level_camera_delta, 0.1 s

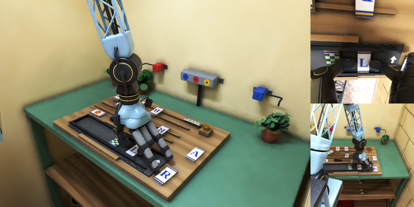R -68 477 611, 5 100 -4, 77 -6 -64, 35, tips 0 -30 158, 30 123 158, 0 28 161, -30 119 162. Camera 1330, 0 45 89, 100 -1 0

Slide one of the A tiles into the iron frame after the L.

R500500500500500500499t500500500i500500500m500500500r500504496
